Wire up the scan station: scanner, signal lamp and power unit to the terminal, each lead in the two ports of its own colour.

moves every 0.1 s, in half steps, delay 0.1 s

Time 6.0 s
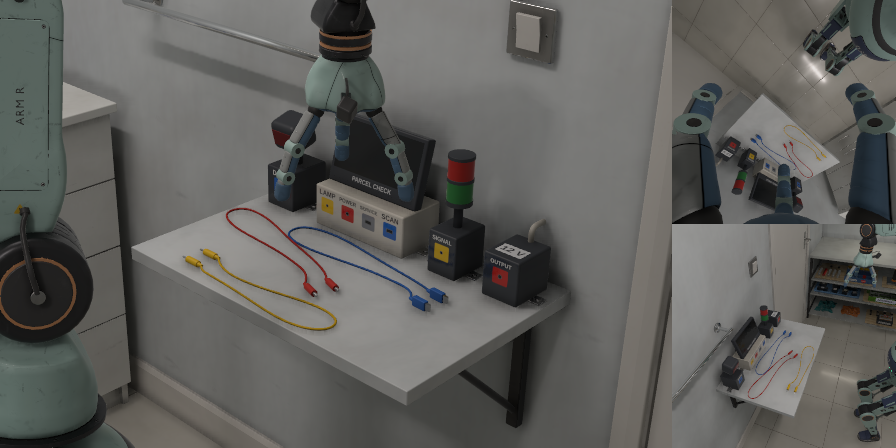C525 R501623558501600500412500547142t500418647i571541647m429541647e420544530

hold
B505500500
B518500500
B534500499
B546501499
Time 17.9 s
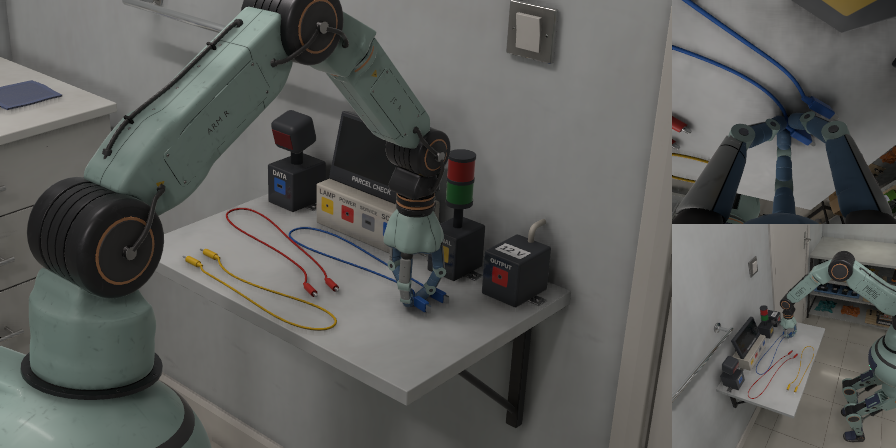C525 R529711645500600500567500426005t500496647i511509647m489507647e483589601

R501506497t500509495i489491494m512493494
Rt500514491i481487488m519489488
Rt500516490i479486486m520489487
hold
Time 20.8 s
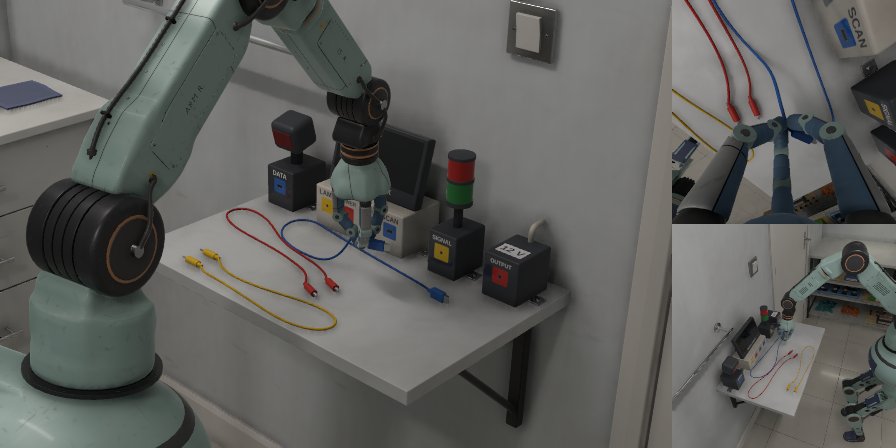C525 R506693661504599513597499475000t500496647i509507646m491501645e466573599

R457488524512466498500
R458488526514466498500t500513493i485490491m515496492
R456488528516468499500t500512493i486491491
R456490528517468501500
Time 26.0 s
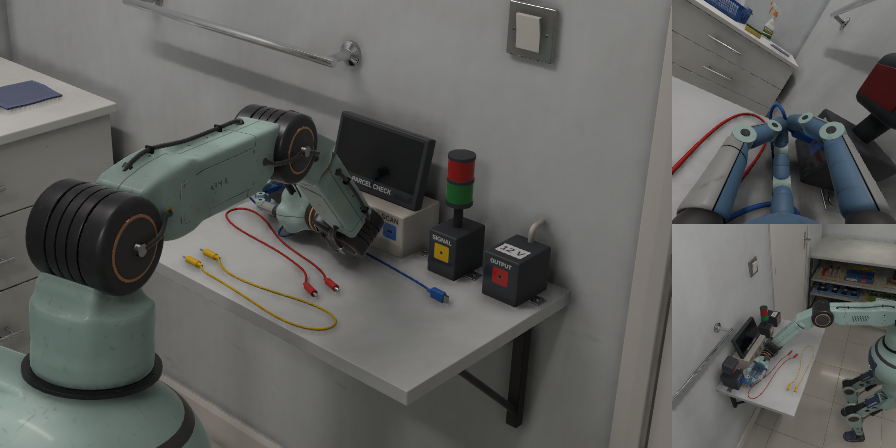C525 R464703725432507573573498568000t500497646i509507646m492500644e475640624

R506502505
R500502500
hold
hold
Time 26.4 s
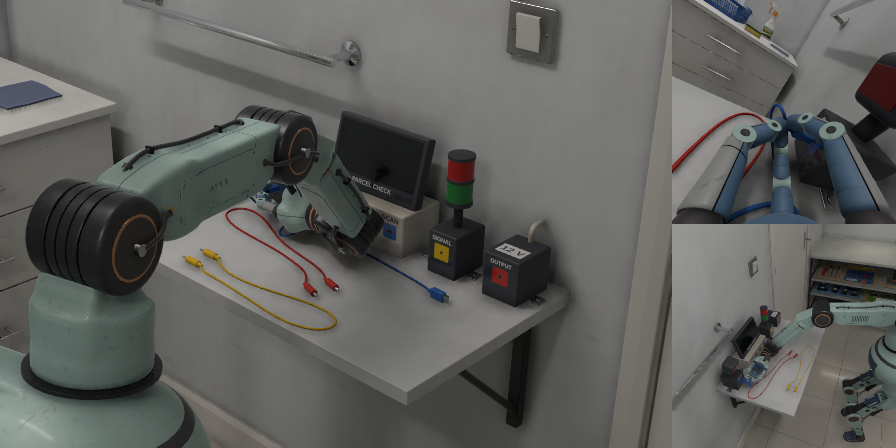C525 R464703725432507573573498568000t500497646i509506646m491500645e475640624

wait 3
Rt500521486i475484481m525490482
R503504501t500529477i466479468m534485470
Rm534485469
R503504503t500529477
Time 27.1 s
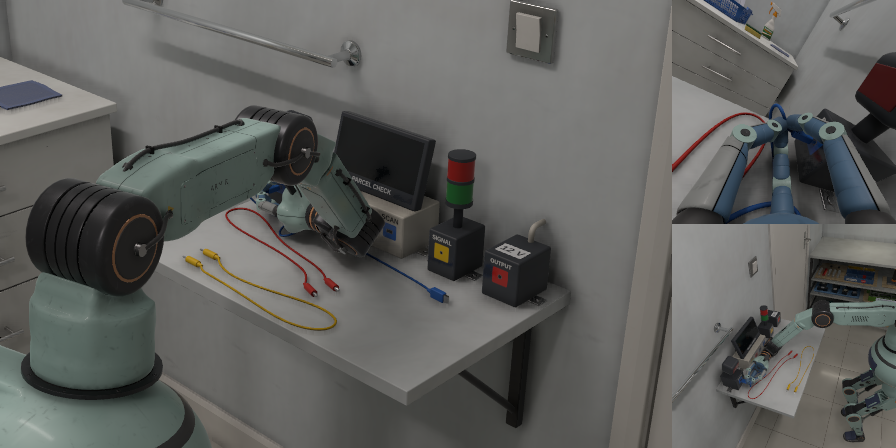C525 R464703725432507573573498568000t500497646i508506646m491500645e475640623

R506504505501502502500i467479468
R506502506500504500500
R506502506500506500500
R509502508500506500500
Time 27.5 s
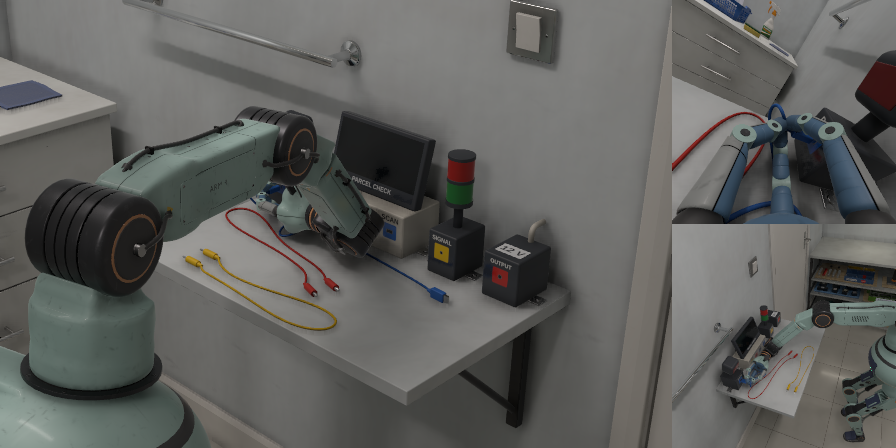C525 R464703725433507574574498567000t500497646i508506646m491499644e475639624

R509504508499506498500
R511502509499506498500
R511502509499506498500
R511502509499508498500
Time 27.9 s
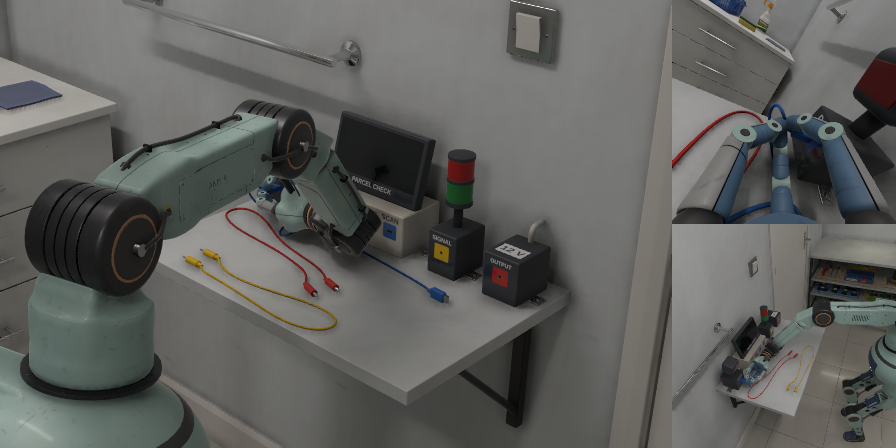C525 R465703726436509576577498564000t500497646i508506646m491499644e475637624

R511502509499508498500
R512502511499506498500
R512502513497506499500
hold
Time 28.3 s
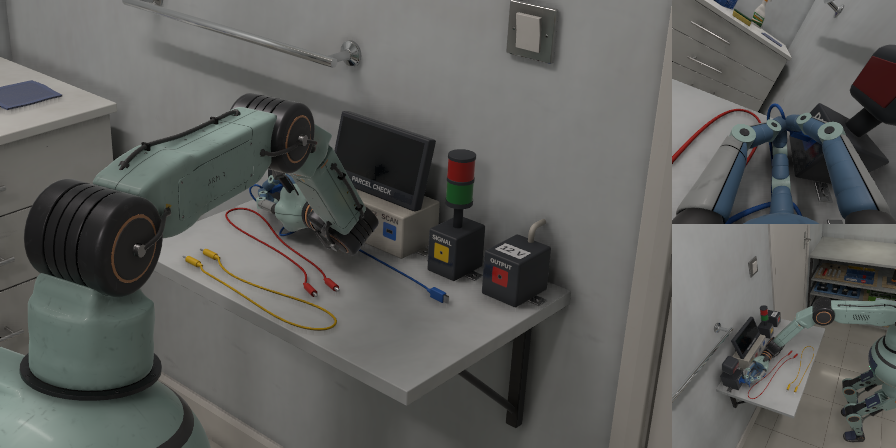C525 R466703727439511579579497562000t500496646i508505646m491499644e475635624

hold
R515502514
R515502516
R517502516
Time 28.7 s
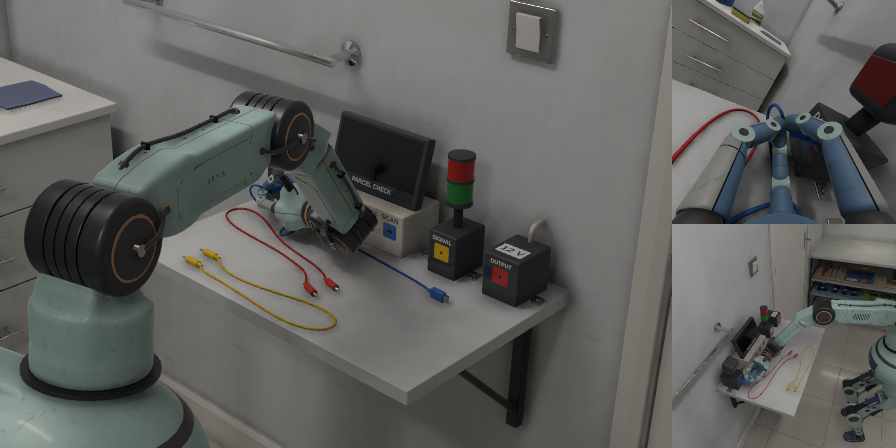C525 R466703727439511579579497561000t500495647i508503646m491498644e475635624

R515502516
R507502508t500532476
R499502498500502500500
R494502495499500498500
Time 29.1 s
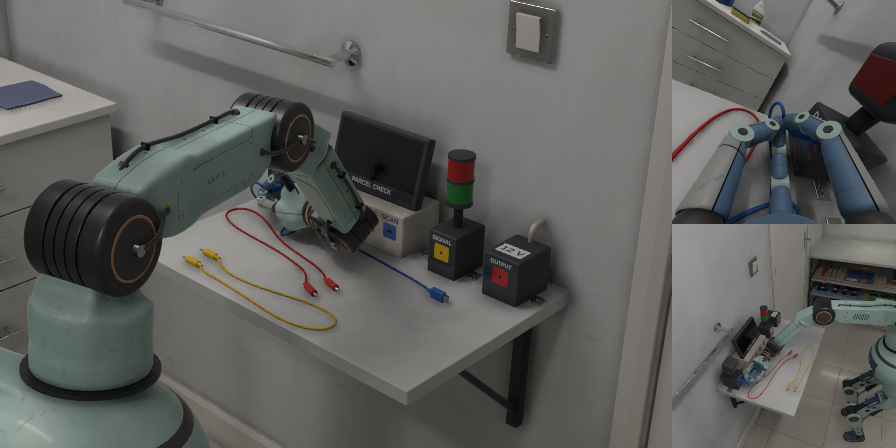C525 R466703727440511579579497561000t500495647i508503645m492497644e475634624

R491502492494500494500i467483469m533488471
R493500492490500488500t500521484i475487479m525490481
R496498493488500487500t500501495i492496494m507500495
R496498495486500488500t500487500i506503501m494507502
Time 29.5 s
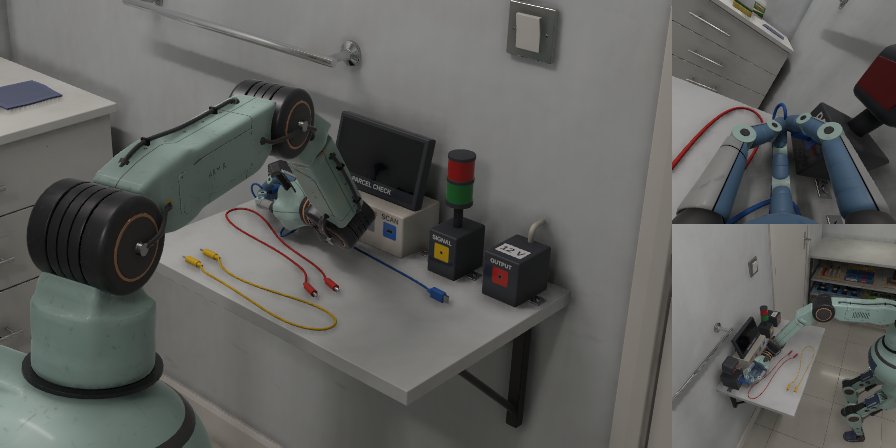C525 R465704726441518579579496561000t500497646i508505645m491499644e474628624

R494498495485500486500t500485501i507504502m493508503
R495496497487498485500t500486502i508503502m494507503
R497496499487498485500t500494501i507501501m497506501
R501494496490500488500t500499500
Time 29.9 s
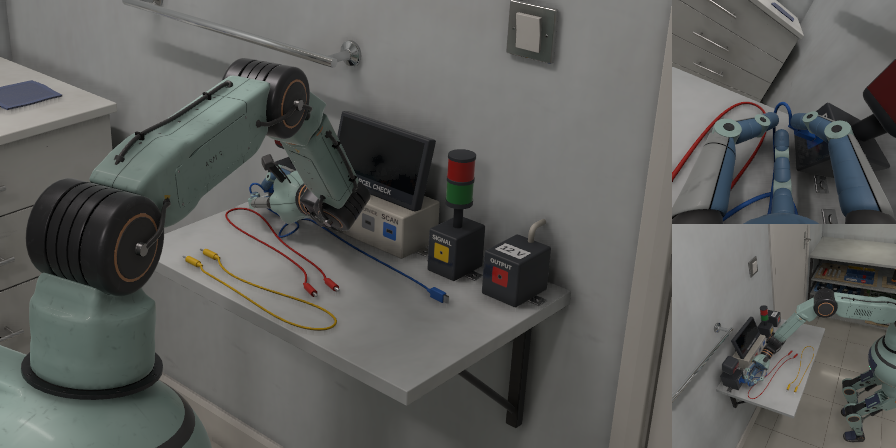C525 R465704725443532576579494562019t500481646i514511647m485506646e472620624

R501494491491500492500t500502500i504498500m500502500
R501494489491500492500
R503492489493500492500i501497500
R503492489493500492500i499497499
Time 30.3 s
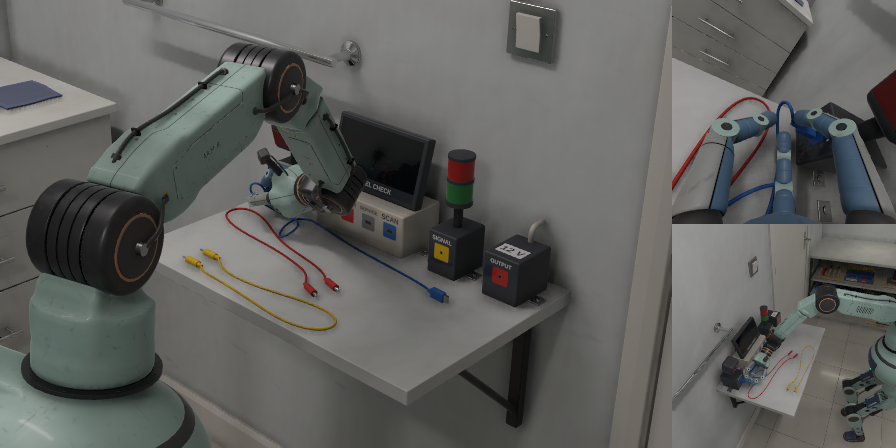C525 R465703723446541574578492562022t500482647i519511647m485509646e471614623

R503494489491500492500i498497499
R503492489491500492500
R503492491493500492500i497500500
R501492489491500492500
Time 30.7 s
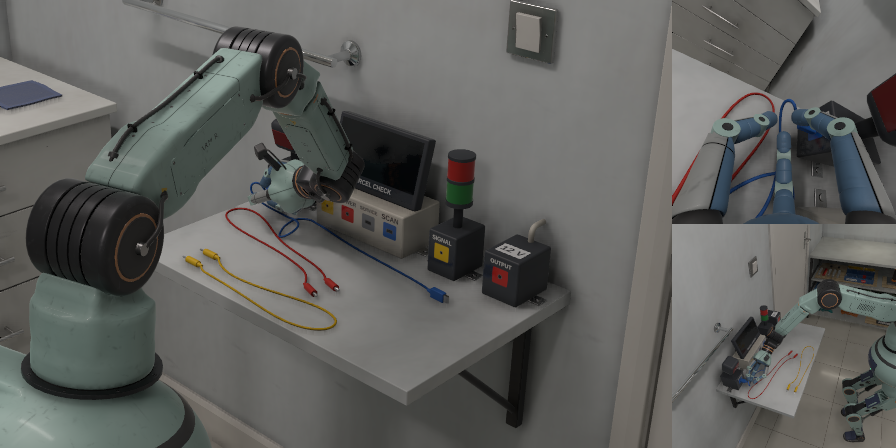C525 R466701721449548571578491562020t500483647i517508646m485509646e470609621

R500488487488500489500
R497482482487500485500
R495474478484500482500
R499470471479498479500
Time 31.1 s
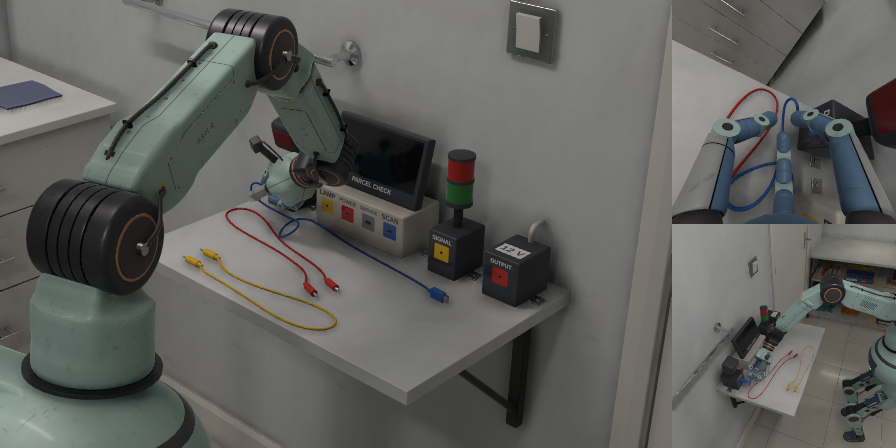C525 R466698717454558567577489563019t500482647i515509647m485509646e467599619

R508470464476498476500
R528474454474498477500
R550480445474498477500
R569492439475498481500
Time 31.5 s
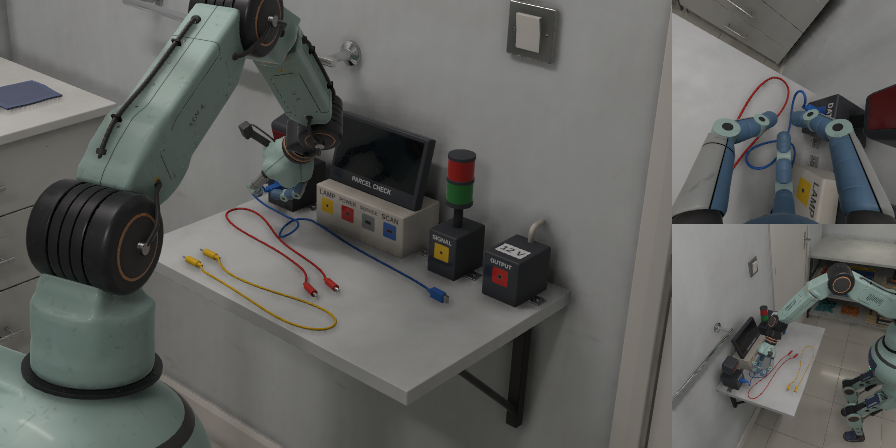C525 R470693708465576555574487566019t500482647i515509647m485509646e464588614

R577498436476498484500
R580500435477498486500
R582502435479496486500
R580502435479496486500
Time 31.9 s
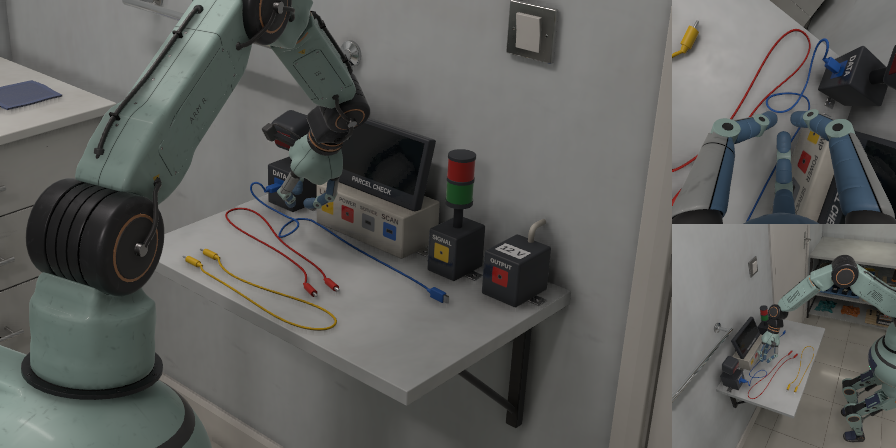C525 R487693694474587541572489569019t500482647i515509647m485509646e469584609

R578502436479498486500
R580502435477498486500
R578502436477498486500
R580502435477498486500
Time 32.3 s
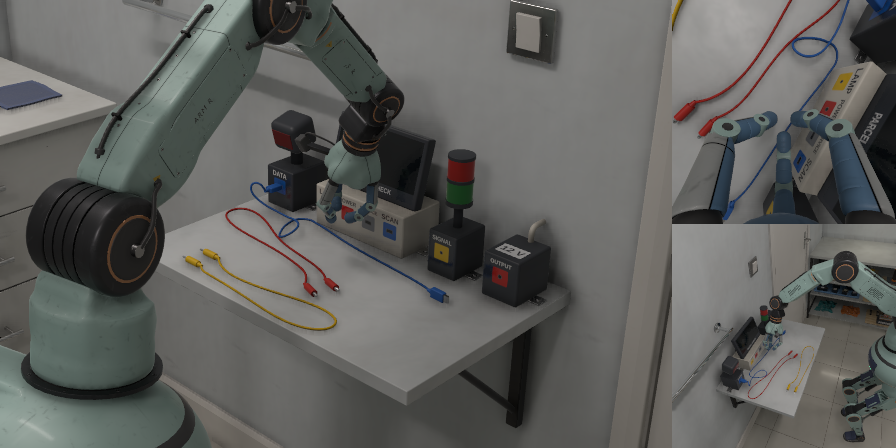C525 R504693680483595526570493571019t500483647i515509647m485509646e474584605

R581502437479500486500
R581502437479500486500
R577504436479498486500
R575510439481500487500
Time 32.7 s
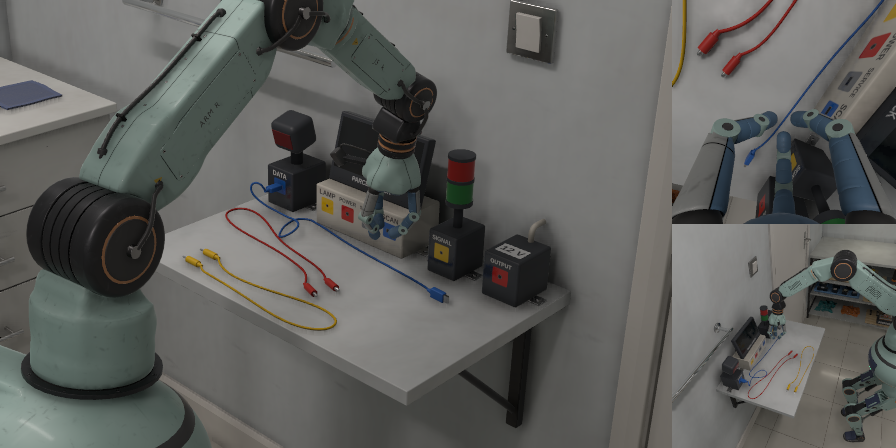C525 R522693666493599511569497573019t500483647i515509647m485509646e479586603

R572516442484500490500
R562524451487500493500
R548528460492500496500
R535526470
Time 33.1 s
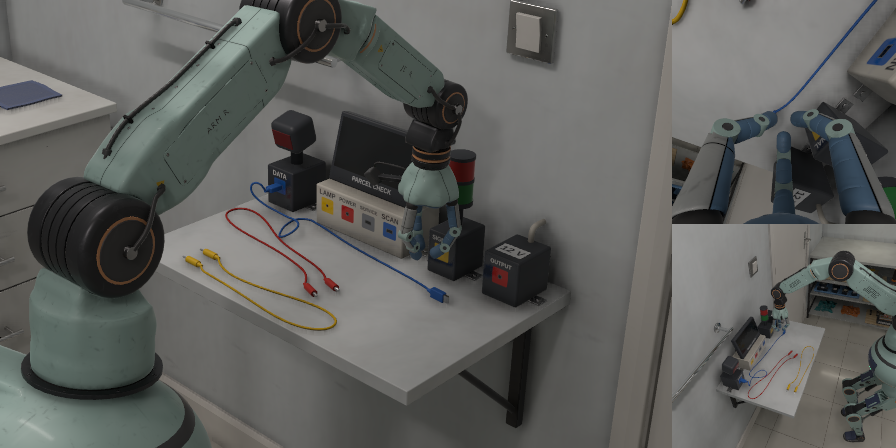C525 R537697654499600501569500573019t500483647i515509647m485509646e485590601

R523520480
R512512490
hold
hold
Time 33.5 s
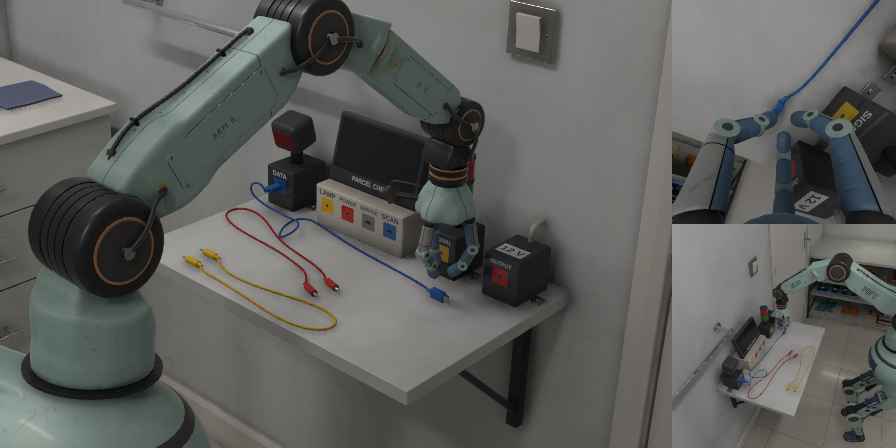C525 R541701650499600500569500573019t500483647i515509647m485509646e487592600

hold
R485508511
R473518521
R471524522499500498500
R474526518
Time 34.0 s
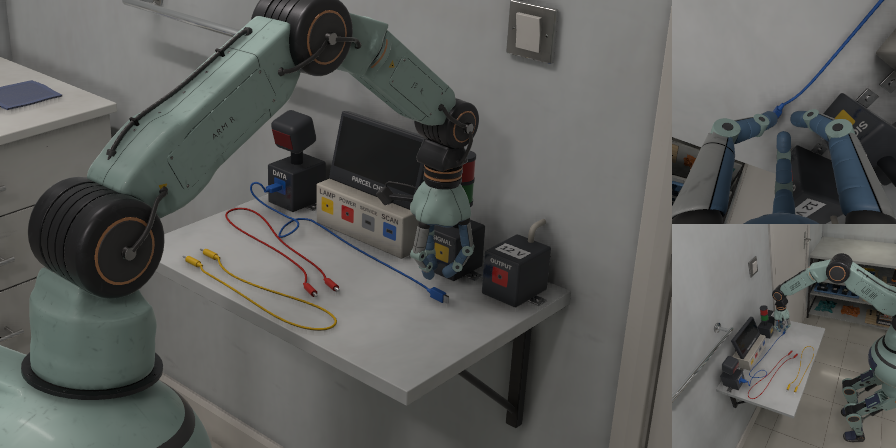C525 R537703653500600500569500573019t500483647i515509647m485509646e485593603

R482528510
R491526505
R497522503
R498518501
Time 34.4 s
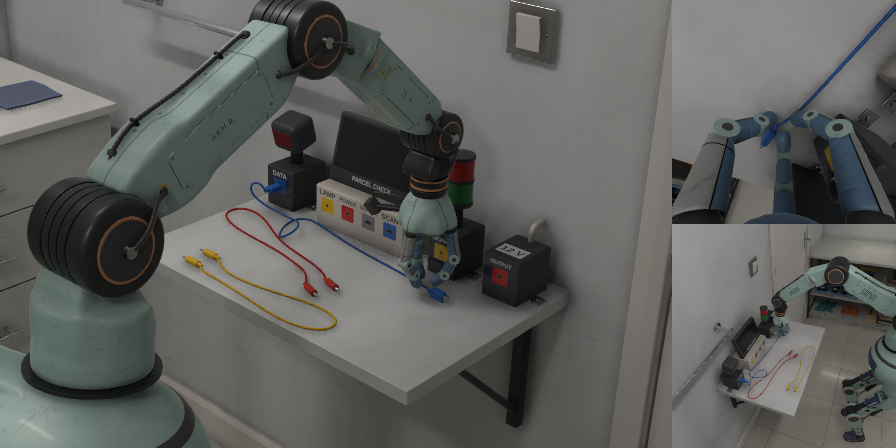C525 R534709655500600500569500573019t500483647i515509647m485509646e485596605

R494512494
R490506488
R485504484
R483504480
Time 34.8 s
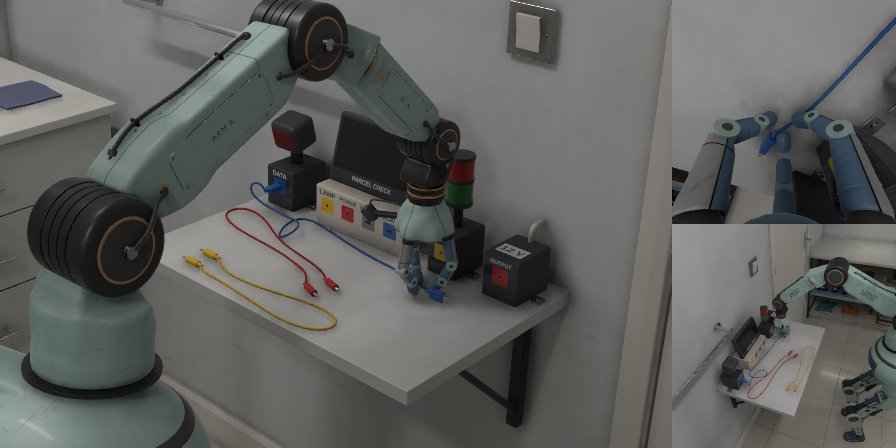C525 R533711654500600501569499573020t500483647i514511646m485509646e485594604

R481504481i502497500
R481504481
R481502481i502496501
R483502480i503496501
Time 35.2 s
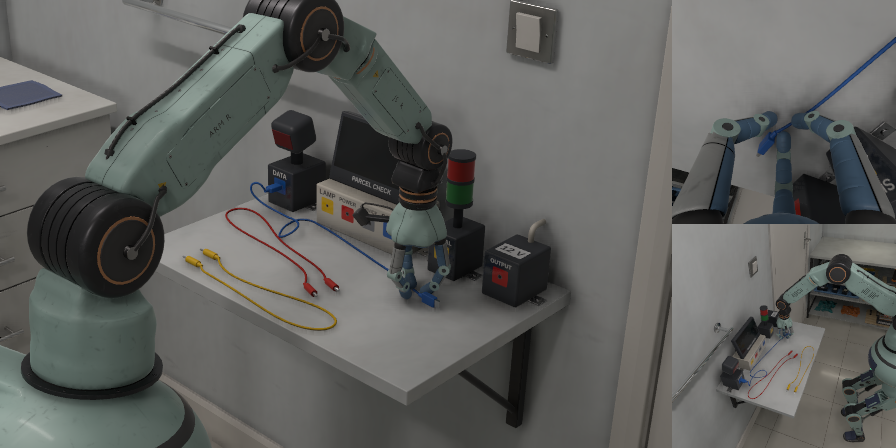C525 R529711650500600501569499573019t500482647i514510646m484509646e483590603

R484502482
R484500482
R490488488i502497501
R496474495498502501500
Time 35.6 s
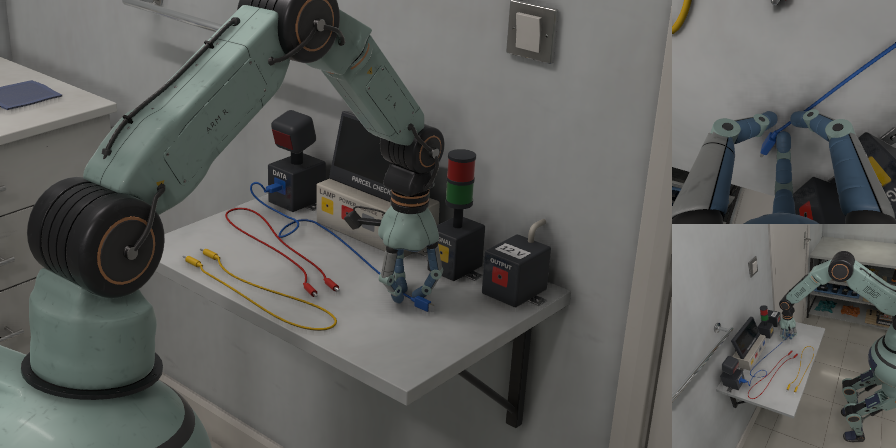C525 R526710646500600501569499573019t500482647i516508647m485509646e482587601

R499470498498510501500i500501500
R501476497500520500500i499502499
R503486495500530500500
R503492495500534500500i499501500
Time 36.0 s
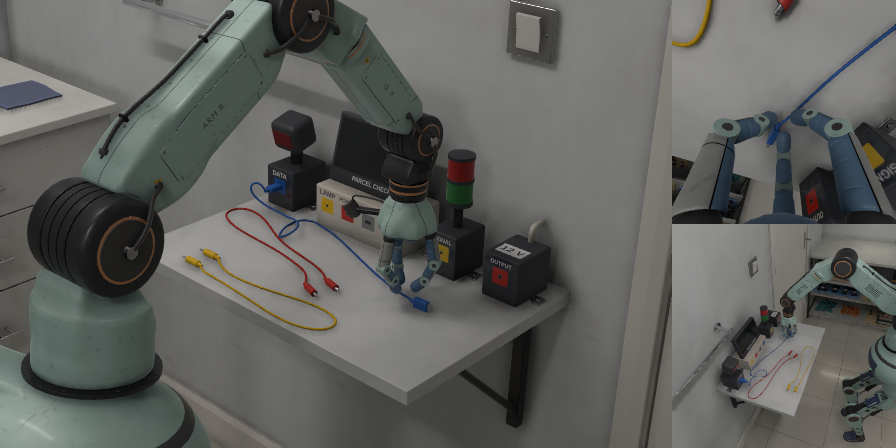C525 R526705646500600500576500565020t500482647i516508647m485509646e480584600

R503496495500536500500
R503496495500538500500
R503496495500538500500
R503496495500538500500
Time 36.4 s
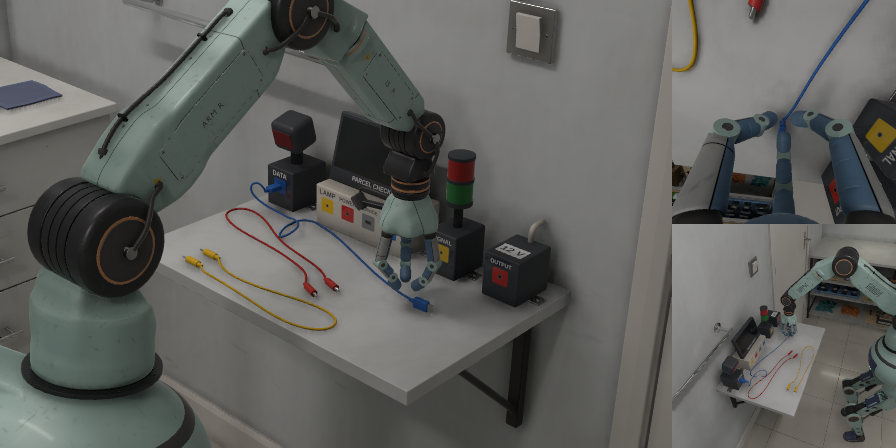C525 R527704645500600500591500542019t500482647i515509647m485509646e480583599

R505496494500538500500
R505496494500538500500
R503496495500538500500
R502494493500538500500
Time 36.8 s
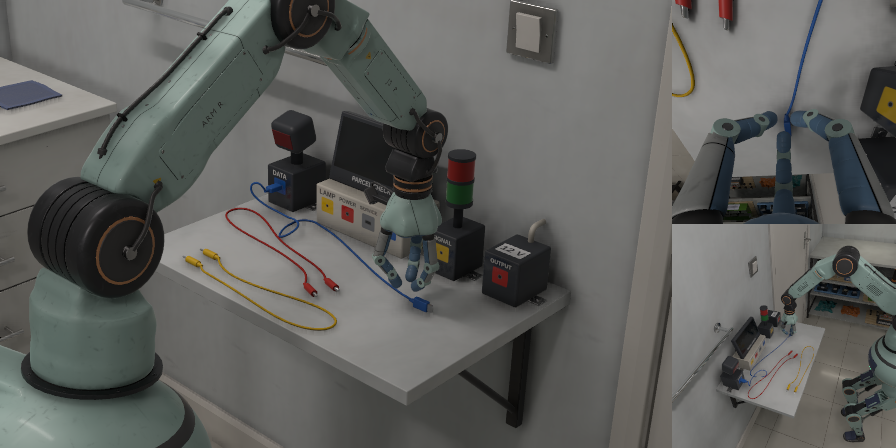C525 R527703644500600500599500515019t500482647i515509647m485509646e481582598

R502494493500538500500
R503496495500536500500
R503496495500536500500
R503496495500538500500
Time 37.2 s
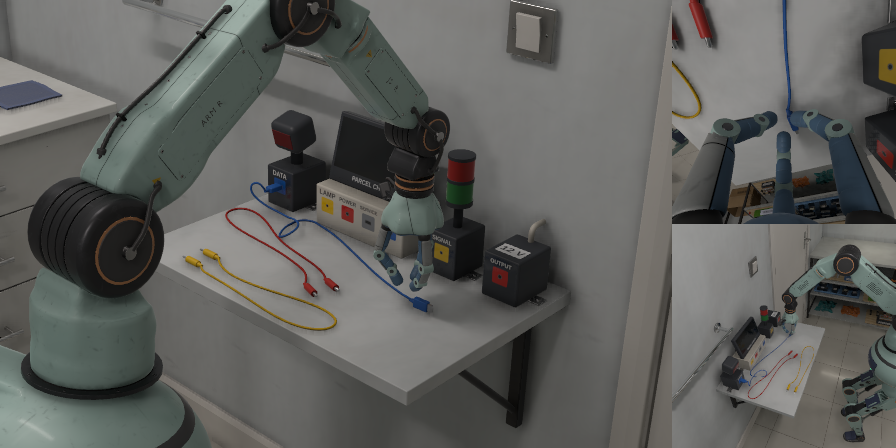C525 R528702642500600500599500487019t500482647i515509647m485509646e481581597

R503496495497538499500
R502496493497536499500
R503496495500536500500
R503496495500538500500
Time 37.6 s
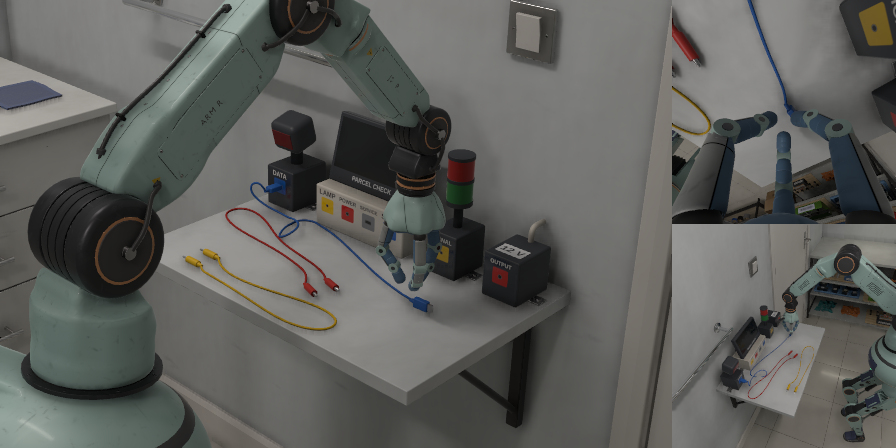C525 R529701641500600500591500459019t500482647i515509647m485509646e481581597

R503496495500538500500
R502496493500534500500
R503496495500530500500
R501496497500526500500
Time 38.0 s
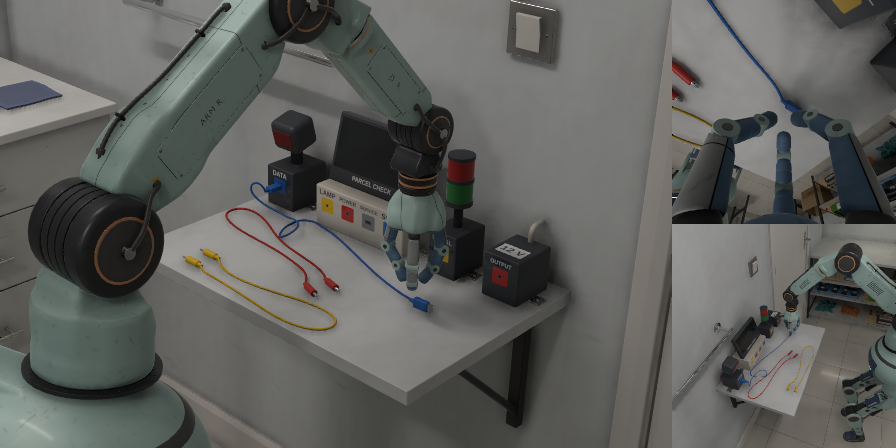C525 R529700640500600500577500436019t500482647i515509647m485509646e481580596

R501498497500520500500
R501498497500514500500
hold
hold
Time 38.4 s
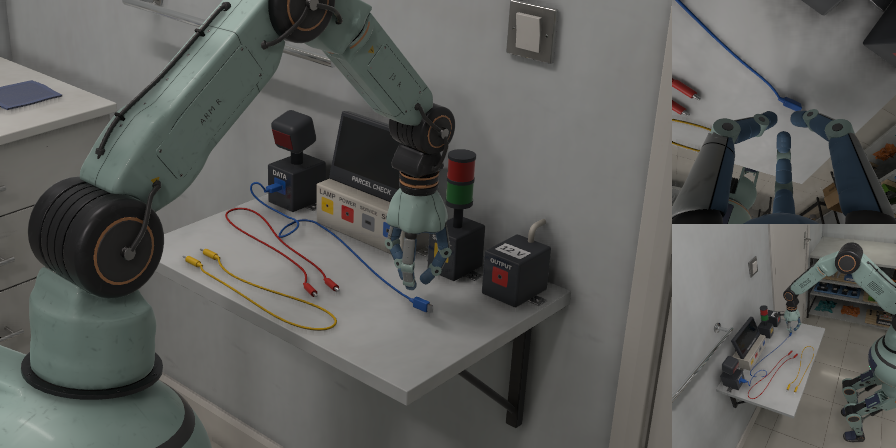C525 R529700639500600500568500426019t500482647i515509647m485509646e481580596

hold
R499516511500492500500
R500530519500486500500
R500534519500488500500
